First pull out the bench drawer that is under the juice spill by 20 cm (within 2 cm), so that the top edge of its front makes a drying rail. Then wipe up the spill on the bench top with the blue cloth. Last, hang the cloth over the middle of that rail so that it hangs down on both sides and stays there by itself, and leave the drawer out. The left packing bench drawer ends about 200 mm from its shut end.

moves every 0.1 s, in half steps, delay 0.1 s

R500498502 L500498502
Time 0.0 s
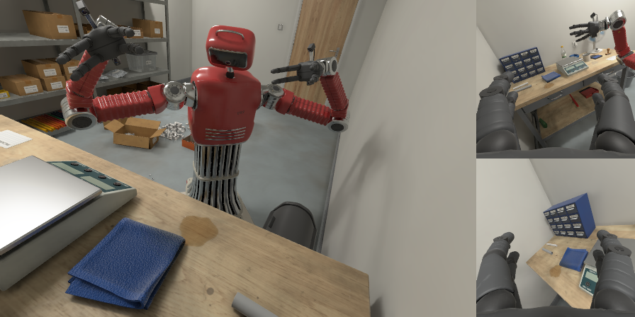C532 R429526385538507408415542468126t518426647i518574647m482574647r482426647e363590450 L549536452430507429432527569126t518574647i518426647m482426647r482574647e636594520

L498502498502500502500t500496500i500504500m500504500r500496500
L493510493505500505500t500493500i500508500m500508500r500492500
L483524480508498513500t500490500i500510500m500510500r500490500
L477542467513496520500t500490500i500510500m500510500r500490500
L471554460518496524500t500491500i500510500m500510500r500490500
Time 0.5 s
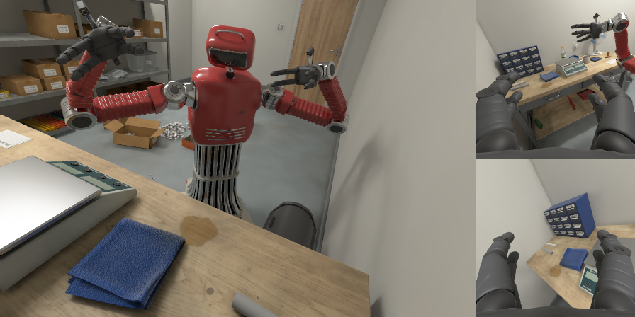C532 R429526385538507408415542468126t518426647i518574647m482574647r482426647e363590450 L546542447431505428429516569110t518563647i518437647m482437647r482563647e635597519

L467560455520496527500t500494500i500510500m500510500r500490500
R498496502 L466564451523496529500t500495500i500511500m500511500r500489500
L466564453523496529500t500494500i500511500m500511500r500489500
L467562455520496527500t500493500i500511500m500511500r500489500
L464564451523494529500t500492500i500511500m500511500r500489500
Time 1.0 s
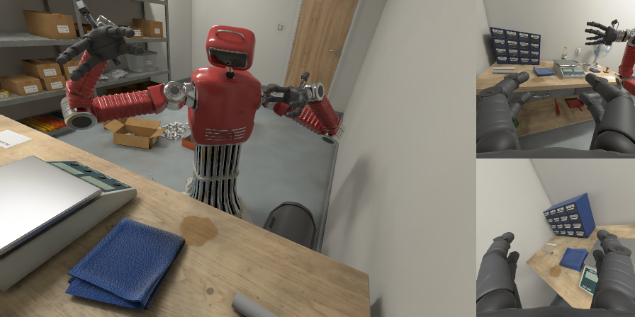C532 R429526385538507408415542468126t518426647i518574647m482574647r482426647e363590450 L537560434432502426427483566083t518552647i518453647m482453647r482547647e628612511

L466566449523494529500t500492500i500511500m500511500r500489500
L466566451523496529500t500492500i500512500m500512500r500488500
L467562455521496529500t500492500i500512500m500512500r500488500
L466562453521494529500t500492500i500511500m500511500r500489500
L464566451523494529500t500491500i500505500m500505500r500495500
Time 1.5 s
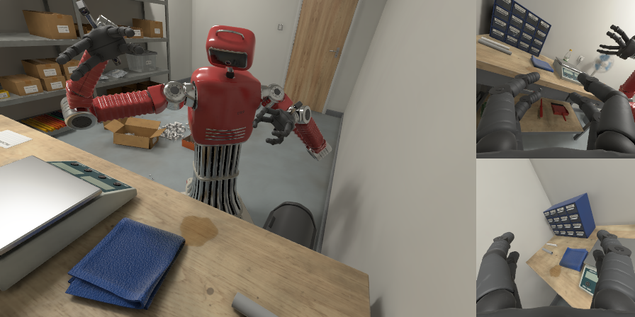C532 R429526385538507408415542468126t518426647i518574647m482574647r482426647e363590450 L528579419436499424434449556053t518539647i518470647m482470647r482530647e612633504

L466562453522494527500t500490500i500504500m500504500r500496500
L466564453522496527500t500489500
L466562453522496527500t500493498i500512497m500512497r500488497
L466564451523494529500t500499500i500501500m500501500r500499500
L466564451521494529500t500498500i500501500m500501500r500499500
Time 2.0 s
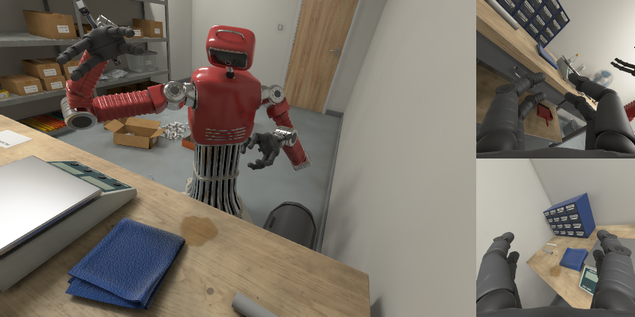C532 R429526385538507408415542468126t518426647i518574647m482574647r482426647e363590450 L518597405439499421450423539032t518527646i518479646m482479646r482521646e592649503

L466564453521496529500t500499501i500495501m500495501r500505501
L466562453523496529500
L466562453522494527500
L466562451522494527500
L466562453521496529500
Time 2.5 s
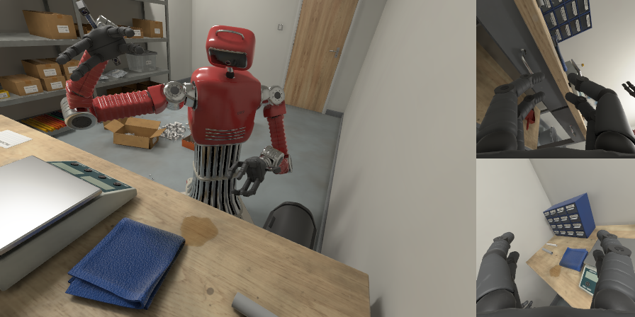C532 R429526385538507408415542468126t518426647i518574647m482574647r482426647e363590450 L509615391443500418472406520035t518526647i518475647m482475647r482525647e572658503

L466564453521496529500
L469560454522494527500
L469556456520494525500
L477542467515496520500
L485526480510498513500
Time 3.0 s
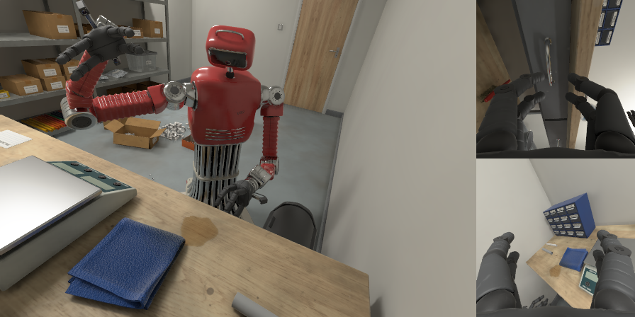C532 R429526385538507408415542468126t518426647i518574647m482574647r482426647e363590450 L501631379446501416496400501035t518526647i518475647m482475647r482525647e557660502

L492512489505500507500
L497502496502500502500
hold
hold
hold
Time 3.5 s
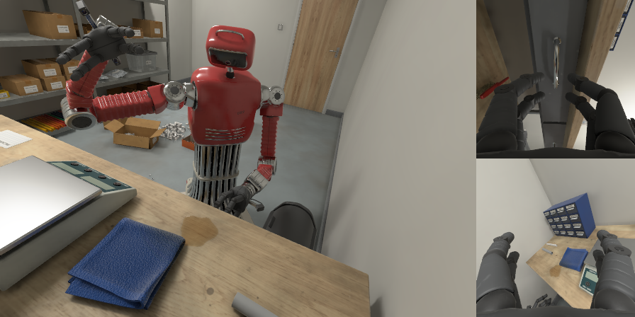C532 R429526385538507408415542468126t518426647i518574647m482574647r482426647e363590450 L500633378446502416499400498035t518526647i518475647m482475647r482525647e555659501

hold
hold
L500494502
hold
hold
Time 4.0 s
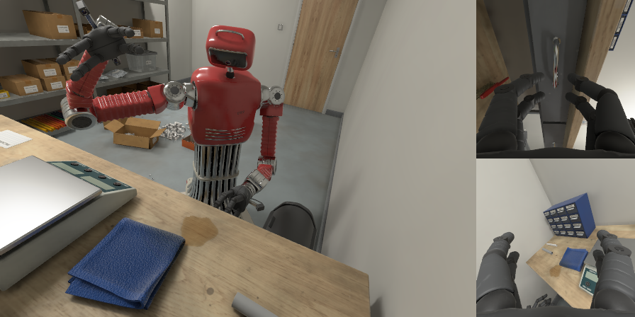C532 R429526385538507408415542468126t518426647i518574647m482574647r482426647e363590450 L500633378446502416499400498035t518526647i518475647m482475647r482525647e555659501

L500496500
L495496495
L490496485
L482498474
L477500467
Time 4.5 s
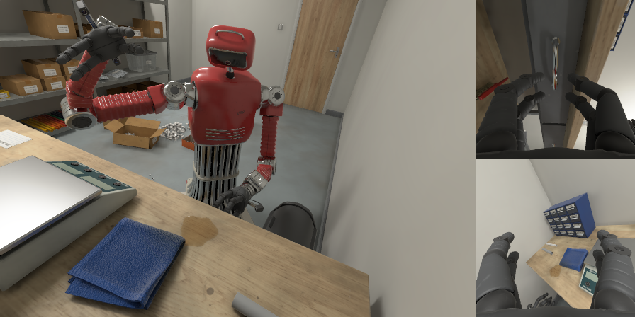C532 R429526385538507408415542468126t518426647i518574647m482574647r482426647e363590450 L498633374446502416499400499035t518526647i518475647m482475647r482525647e554658498

L474500464
L473498460
L474498462
L474498464
L481500471
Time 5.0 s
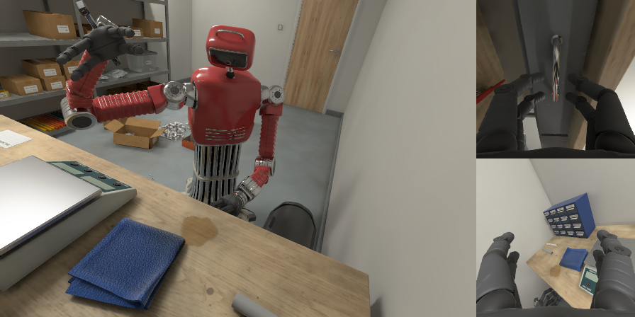C532 R429526385538507408415542468126t518426647i518574647m482574647r482426647e363590450 L491634363446502416499400499035t518526647i518475647m482475647r482525647e549652488

L487498482
hold
L498496498
hold
hold
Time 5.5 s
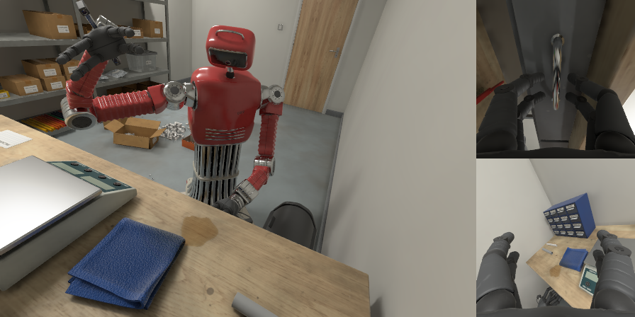C532 R429526385538507408415542468126t518426647i518574647m482574647r482426647e363590450 L489634360446502416499400499035t518526647i518475647m482475647r482525647e549650485

Lt500497500i500502500m500502500r500498500
Lt500494500i500505500m500505500r500495500
Lt500494500
Lt500494500i500505500m500505500r500495500
Lt500494500i500505500m500505500r500495500
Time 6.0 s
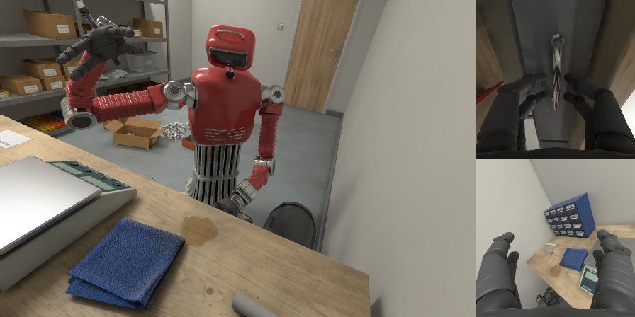C532 R429526385538507408415542468126t518426647i518574647m482574647r482426647e363590450 L489634361446502416499400498024t518519647i518479647m482479647r482521647e549650485

Lt500494500i500505500m500505500r500495500
Lt500494500i500505500m500505500r500495500
Lt500494500i500505500m500505500r500495500
Lt500494500i500505500m500505500r500495500
Lt500494500i500505500m500505500r500495500
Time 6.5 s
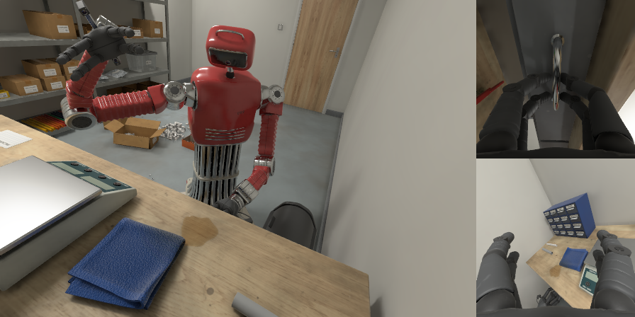C532 R429526385538507408415542468126t518426647i518574647m482574647r482426647e363590450 L489634361446502416499400498007t518510647i518487647m482487647r482513647e549650485

Lt500494500i500505500m500505500r500495500
Lt500500499i500505500m500505500r500495500
Li500505500m500503500r500499500
Lt500498499i500503500m500502499r500498499
Lt500486494i500513493m500514493r500484492
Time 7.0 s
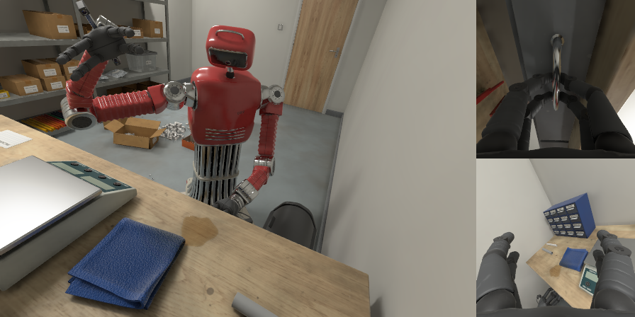C532 R429526385538507408415542468126t518426647i518574647m482574647r482426647e363590450 L489634360446502416499400498000t518509647i518493647m482491647r482511647e549650485

Lt500477488i500525484m500527484r500470483
Lt500472483i500533476m500536476r500463475
R500496502 Li500531478r500465477
Lr500468478
Lm500531478
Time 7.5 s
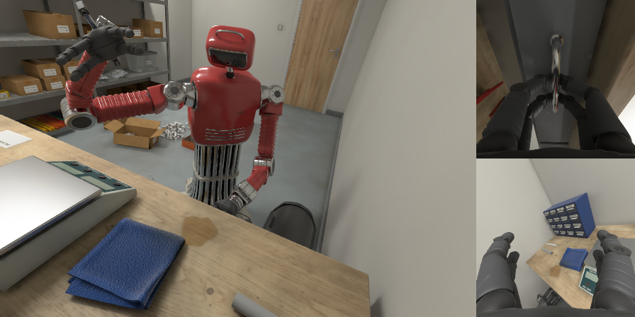C532 R429526385538507408415542468126t518426647i518574647m482574647r482426647e363590450 L489634359447502415499400499000t518504646i518496644m482496645r482504645e548649485

Lm500530479
hold
L506498515
L507498519
L509498521
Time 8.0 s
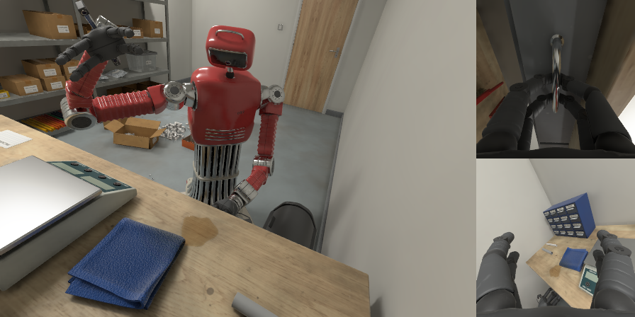C532 R429526385538507408415542468126t518426647i518574647m482574647r482426647e363590450 L489634360447502415499400499000t518505646i518496644m482497645r482504645e547650485

L510498525m500530478r500469478
L515498534e522518525
L522498547e526526534
L528498562e526534551
L534498574e528538560
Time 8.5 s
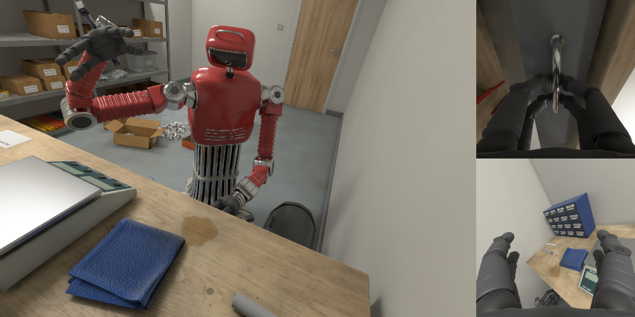C532 R429526385538507408415542468126t518426647i518574647m482574647r482426647e363590450 L492634367447502415499400498000t518505646i518496644m482497645r482504645e549654492

L537498581e531538568
L538498589m500529479e534538574
L540498591e536534575
L538498587e538528575
L538498587e540522577
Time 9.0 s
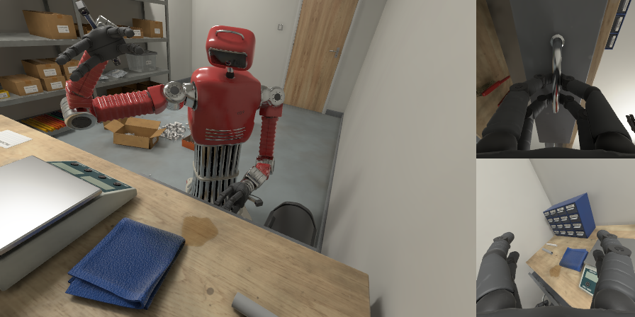C532 R429526385538507408415542468126t518426647i518574647m482574647r482426647e363590450 L501634387447502415499400498000t518505646i518496644m482497644r482504645e555663510

L538498585e540518573
L532498576e536514565
L526498565e533510556
L517498546m500530479e527504540
L511498535e521502529
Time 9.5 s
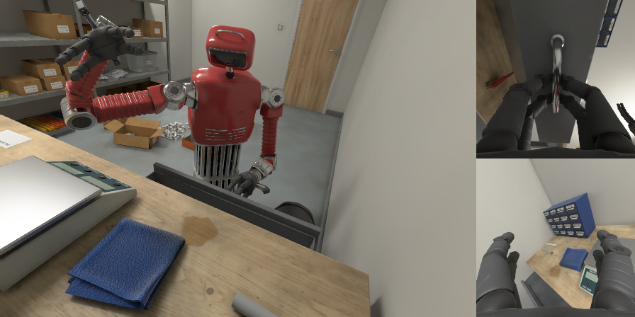C532 R429526385538507408415542468126t518426647i518574647m482574647r482426647e363590450 L508634402447502415499400498000t518505646i518496644m482497644r482504645e561666524

L508498523e517502518
Le514502510
L502498512
hold
L500496502500500500500
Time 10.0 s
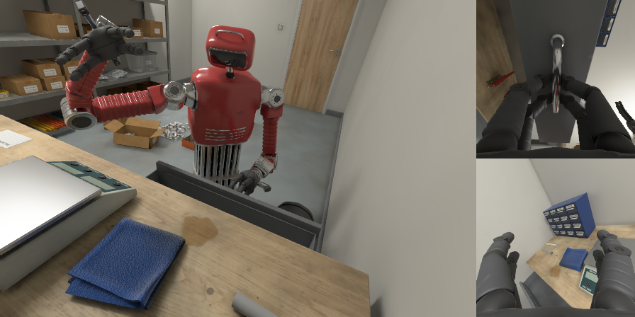C532 R429526385538507408415542468126t518426647i518574647m482574647r482426647e363590450 L509634404447502415499400498000t518505646i518496644m482497644r482504645e562667525

hold
hold
hold
hold
L500496502
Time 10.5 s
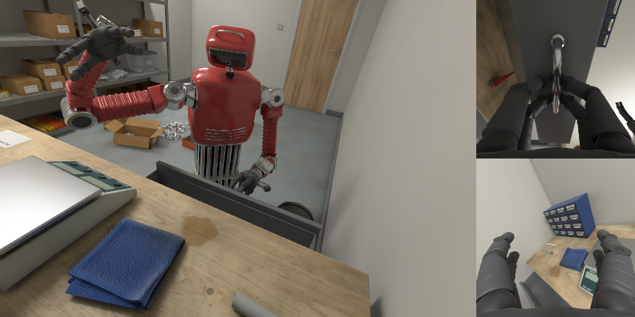C532 R429526385538507408415542468126t518426647i518574647m482574647r482426647e363590450 L509634403447502415499400498000t518505646i518496644m482496645r482505645e561667525

Lm500530478
Lt500475484i500530479m500528479r500470478
Lt500476484i500529479
R500498500t500502500i500499500m500499500r500501500 Lt500484489i500521486m500520486r500478485
R505504493502502502500t500505500i500495500m500495500r500505500 Lt500498497i500503498m500503498r500496497
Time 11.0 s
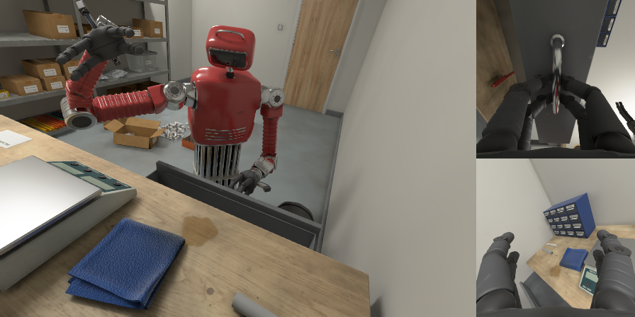C532 R429526385538507408415542468126t518427647i518573647m482573647r482427647e363590450 L509634403447502415499400498000t518505646i518495644m482496644r482505645e561667525

R512510486507504503500t500508500i500492500m500492500r500508500 Lt500508500i500492502m500492502r500507501
R515514481509504505500t500510500i500490500m500490500r500510500 Lt500511501i500487503m500488502r500511502
R515516479511504506500t500510500i500490500m500490500r500510500e483452523 L500496502t500512501i500485502m500482502r500517502
R513518478511504506500t500507500i500490500m500490500r500510500e500470498 Lt500511501i500487501m500486501r500514501
R514518475511506504500t500505500i500489500m500489500r500511500e517500467 Lt500510500i500489500m500489500r500511500
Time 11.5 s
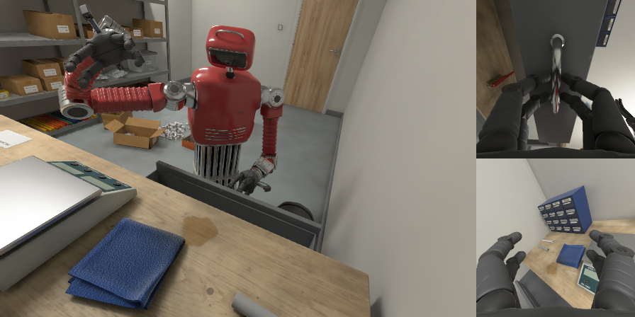C532 R432531379534517407412540475102t518441647i518559647m482559647r482441647e360580454 L509634404447502415499400498023t518519646i518480646m482480646r482520647e561667525

R521524468513506506500t500505500i500489500m500489500r500511500 L503498506t500509500i500490500m500491500r500509500
R533538452520510511500t500506500i500489500m500489500r500511500 L509498519t500507500i500492500m500493500r500507500
R543552439526512514500t500507500i500489500m500489500r500511500e575504409 L517498534500502500500i500496500r500504500
R548554432529514516500t500508500i500489500m500489500r500511500e580492417 L525498543i500499500
R546554432531516517500t500508500i500489500m500489500r500511500 L530496550m500500501
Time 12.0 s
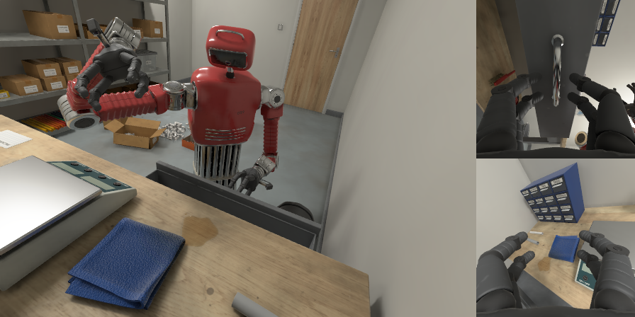C532 R442543365522539411406534491075t518451647i518542647m482542647r482458647e377582433 L513634410447502416499400498043t518529646i518470647m482471646r482529647e566667531

R548556432531516517500t500509500i500495500m500495500r500505500 L538492551500504500500i500501500r500499500
R548558430529514516500t500509500i500495500m500495500r500505500 L548488549502506498500t500499500m500501500
R548558430529514516500t500509500i500496500m500496500r500504500 L558480548503510495500
R546558430531514515500t500505500e575474460 L566476544505514495500i500501500m500501500r500499500
R546556430529514516500t500505500e568462469 L569474540507518495500
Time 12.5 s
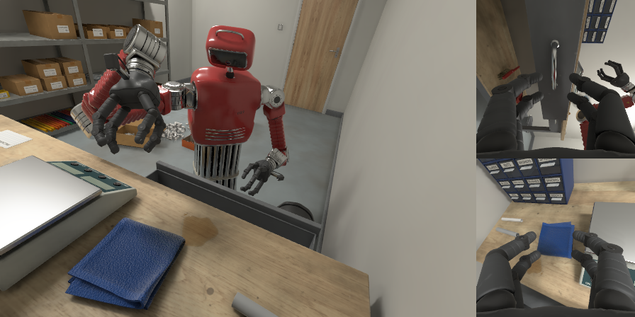C532 R454561346503565424402518512054t518464647i518534647m482534647r482466647e399578417 L527630423441506420496400496041t518528646i518471647m482471647r482529647e586661540

R544554430529514516500t500504499i500493499m500493499r500506499e580462469 L569472540507518495500
R542552435526514514500t500502500i500500499m500500499r500500499e581464475 L569472540507518495500
R538546444522512511500i500501500m500501500r500499500e580472479 L569470540505518493500
R524528462513508508500e557484489 L565472539505516493500
R513518478509504505500 L560474533505516495500
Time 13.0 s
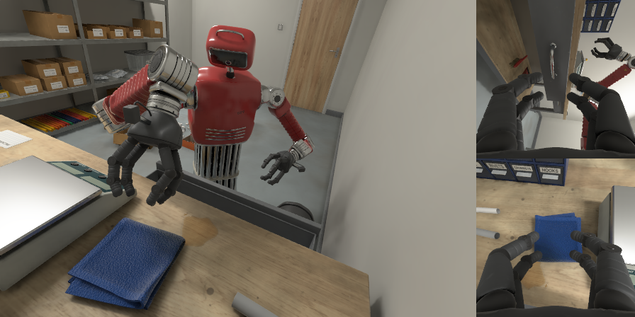C532 R464575330485580442403501526049t518467647i518532647m482532647r482467647e420569411 L545624434429515431489401490041t518528646i518472647m482472647r482528647e615640548

R505504491 L542480524504512497500
L523486517502506500500
hold
L501498504500502500500
hold
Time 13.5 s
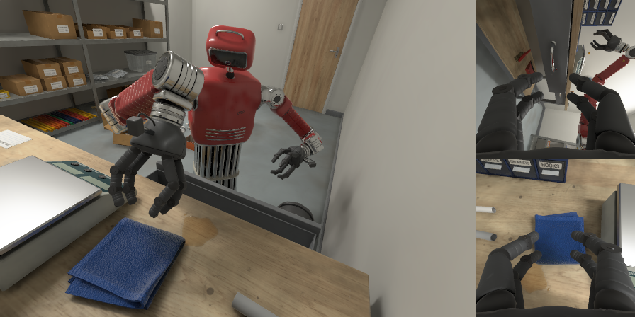C532 R465575329485581443404500526050t518467647i518533647m482533647r482467647e422569411 L552621438425517436487401489041t518528646i518472647m482472647r482528647e619635551

hold
L500496500
hold
R498496502
R498494502
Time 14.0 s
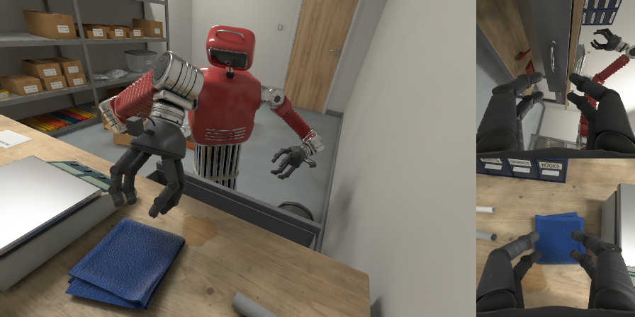C532 R465575329485581443403500526050t518467647i518533647m482533647r482467647e422569411 L552621438425517436487401489041t518528646i518472647m482472647r482528647e619635550

hold
hold
hold
R500500500
R497510494
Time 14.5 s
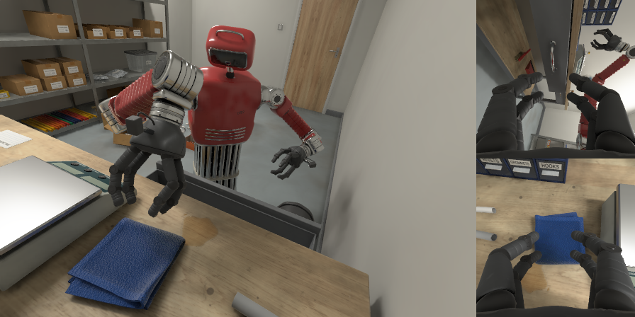C532 R465575329485581443403500526050t518467647i518533647m482533647r482467647e422569411 L552621438425517436487401489041t518528646i518472647m482472647r482528647e619635550

R494522487
R488538478
R487550470500498500500
R487556468
R487552472
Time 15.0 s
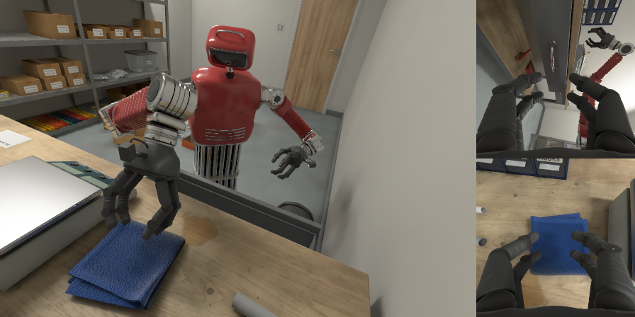C532 R462587322485581443403500525050t518467647i518533647m482533647r482467647e421574411 L552621438425517436487401489041t518528646i518472647m482472647r482528647e619635550

R491542479
R494528485
R495520491
R497522496
R498522498
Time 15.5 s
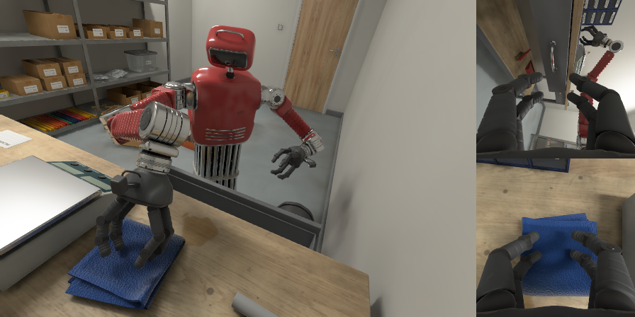C532 R461596318485581443403500525050t518467647i518533647m482533647r482467647e421578410 L552621438425517436487401489041t518528646i518472647m482472647r482528647e619635550

R498518498
R498508500
R498504500m500501500
hold
hold
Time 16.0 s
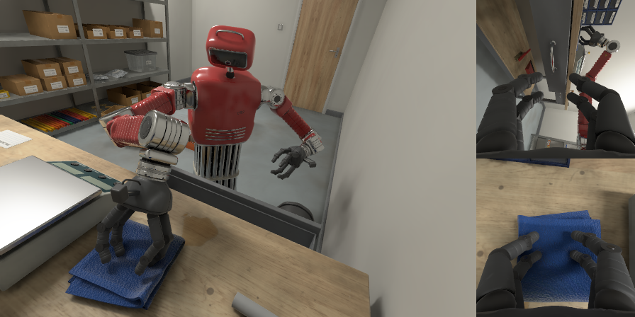C532 R461599317485581443403500525050t518467647i518533647m482532646r482467647e420579411 L552621438425517436487401489041t518528646i518472647m482472647r482528647e619635550

Rr500499500
hold
Rm500502500
hold
Rt500503499i500497499m500498500r500502500
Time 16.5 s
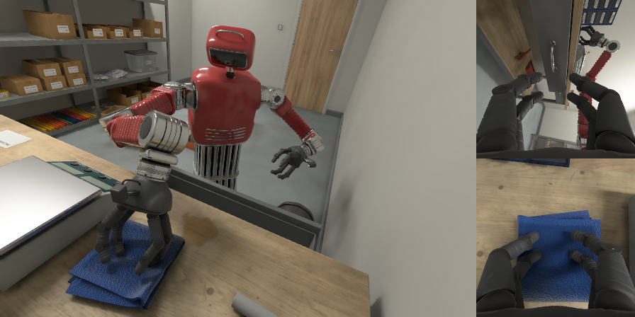C532 R461599317485581443403500525050t518467647i518533647m482532646r482467646e420579411 L552621438425517436487401489041t518528646i518472647m482472647r482528647e619635550

Rt500506500i500495500m500496501r500505501
Ri500495500r500505500
Rt500505500i500495500m500495500r500505500
Rt500506500i500495500m500495500r500506500
Rt500506500i500495500m500494500
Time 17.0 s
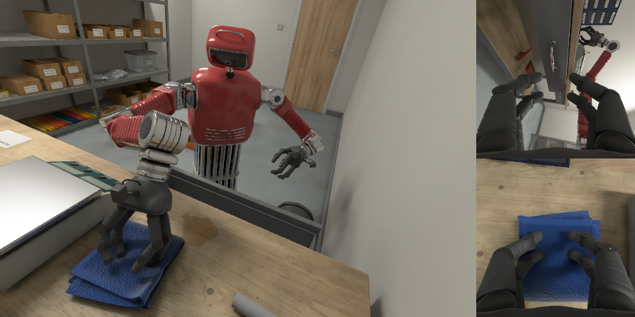C532 R461599317485581443403500525035t518475647i518526647m482529647r482471647e420579411 L552621438425517436487401489041t518528646i518472647m482472647r482528647e619635550

Rt500505500i500495500r500506500
Rt500505500i500495500m500494500r500506500
Rt500505500i500495500m500494500r500506500
Rt500505500i500495500m500494499r500506499
R500502502t500505500i500495500m500493499r500507499
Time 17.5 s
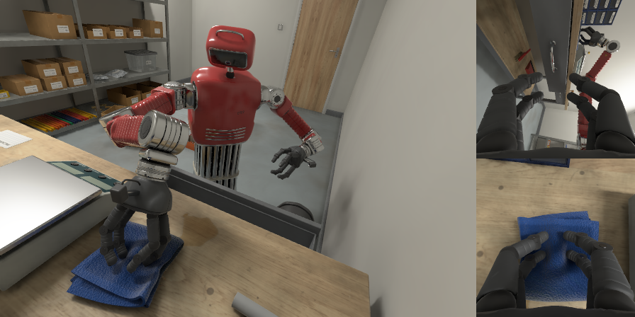C532 R461599317485581443403500525019t518483647i518519647m482524647r482475647e420579411 L552621438425517436487401489041t518528646i518472647m482472647r482528647e619635550

Rt500505500i500495500r500507499
Rt500505500i500495500m500495500
Rt500505500i500495500m500495500r500506500
Rt500505500i500495500m500495500
Rt500505500i500495500m500494500r500506500
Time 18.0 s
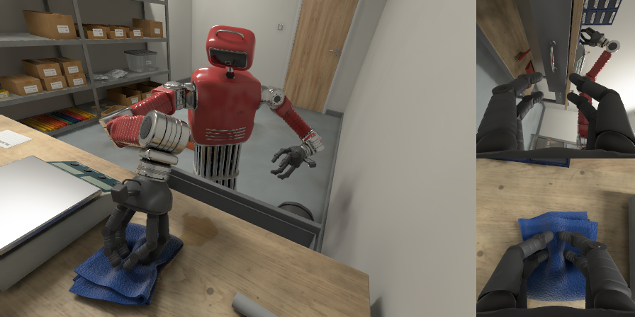C532 R461599317485581443403500525004t518491647i518511647m482520647r482480647e420579411 L552621438425517436487401489041t518528646i518472647m482472647r482528647e619635550

Rt500505500i500495500m500493499r500507499
Rt500505500i500495500m500493499r500507499
Rt500506500i500494500m500493499r500507499
Ri500493499m500496499r500502499
Ri500492499m500498499
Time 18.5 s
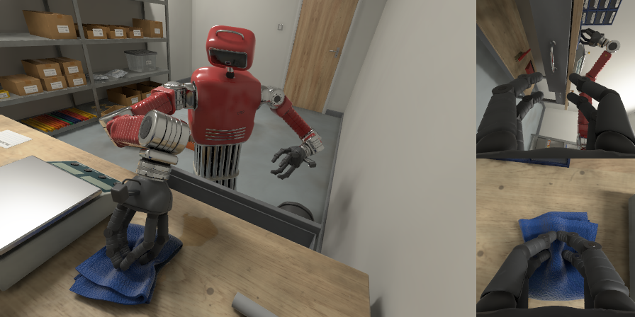C532 R461599317485581443403500525000t518496648i518508648m482518648r482482648e420579411 L552621438425517436487401489041t518528646i518472647m482472647r482528647e619635550

Rt500510495i500486493m500486495r500514495
Rt500520488i500472483m500472487r500528487
Rt500528481i500462472m500461478r500539478
Rt500528481i500460471m500463478r500537478
hold
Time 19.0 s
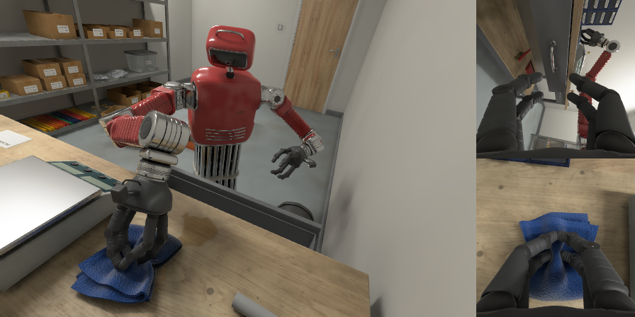C532 R461599317485581443403500525000t518498647i518507648m482512646r482487646e420579411 L552621438425517436487401489041t518528646i518472647m482472647r482528647e619635550

Rm500465478
hold
hold
hold
hold
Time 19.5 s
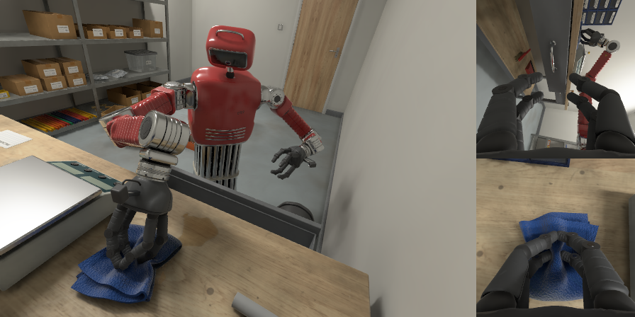C532 R461599317485581443403500525000t518498647i518507648m482512646r482487646e420579411 L552621438425517436487401489041t518528646i518472647m482472647r482528647e619635550

hold
hold
hold
hold
hold
